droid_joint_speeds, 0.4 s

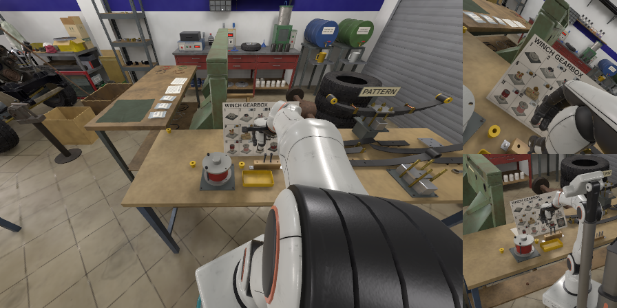R joints 37 -17 128 12 33 -37, 482 -239 162, 9 -4 -100, 92 -38 10, 20, tips 21 46 176, 34 87 178, 8 87 178, -14 57 93, -30 56 84. Torso joints 438. Base. Camera 15 121 650, 66 -31 -69, -42 -91 0

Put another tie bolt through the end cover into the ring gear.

[0.46, 0.28, -0.21, 0.72, 0.56, -1.68, 0.85, 0.000, 0.000, 0.000, 0.000, 0.000, 0.000, 0.000, 0.000, 0.000, 0.000, 0.000, 0.000, 0.000, 0.000, 0.000, 0.000, 0.000, 0.000, 0.000]
